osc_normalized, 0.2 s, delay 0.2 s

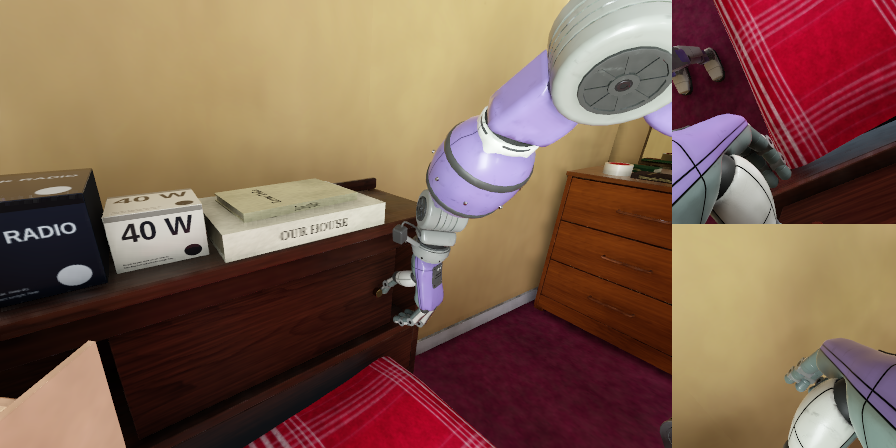R 519 -32 1156, 48 64 -60, 78 -62 -4, 96, tips 15 -12 123, 21 106 124, 4 106 125, -13 107 122. L 517 430 724, 71 19 -68, 66 18 73, 46, tips 12 -17 124, 21 -77 125, 4 -78 125, -12 -78 122. Camera 106 794 1094, 82 -46 -35, -49 -87 1

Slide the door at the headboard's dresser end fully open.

[0.000, 0.001, 0.000, 0.000, 0.000, 0.000, -1.00, 0.000, 0.000, 0.000, 0.000, 0.000, 0.000, 0.000, 0.000, 0.000, 0.000, 0.000, 0.000, -0.016, 0.275, -0.002, 0.011, -0.020, 0.039, 0.02, 0.007, 0.002, -0.001, 0.000, 0.000, 0.000, 0.000, 0.000, 0.000, 0.000, 0.000, 0.000]
